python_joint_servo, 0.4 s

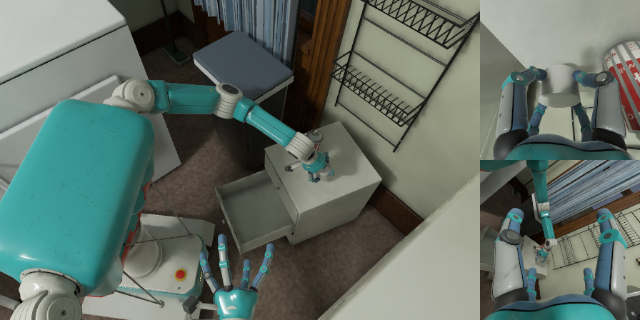R joints 50 40 -1 114 121 -71 36, 436 -117 703, -13 99 -7, 94 14 30, 126, tips 0 -73 123, 72 0 123, 0 72 123, -72 0 123. L joints 59 43 -44 74 35 -67 10, 672 326 318, 47 14 -87, -79 51 -34, 54, tips 0 33 122, 34 0 122, 0 -34 122, -33 0 122. Torso joints 141. Camera 500 -302 1369, -11 52 -85, 99 13 -5
right.servo_j([0.870, 0.701, -0.016, 1.997, 2.105, -1.242, 0.626])
right.gripper.move(0.126)
right.move_thumb(0.000, -0.073, 0.123)
right.move_index(0.072, 0.000, 0.123)
right.move_middle(0.000, 0.072, 0.123)
right.move_ring(-0.072, 0.000, 0.123)
left.servo_j([1.023, 0.755, -0.774, 1.287, 0.617, -1.176, 0.175])
left.gripper.move(0.054)
left.move_thumb(0.000, 0.033, 0.122)
left.move_index(0.034, 0.000, 0.122)
left.move_middle(0.000, -0.034, 0.122)
left.move_ring(-0.033, 0.000, 0.122)
torso.move(0.141)

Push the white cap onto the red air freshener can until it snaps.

left.servo_j([1.117, 0.856, -0.690, 1.441, 0.752, -1.403, 0.143])
left.gripper.move(0.039)
left.move_thumb(0.000, 0.003, 0.108)
left.move_index(-0.007, 0.000, 0.099)
left.move_middle(0.000, 0.006, 0.101)
left.move_ring(0.007, 0.000, 0.101)
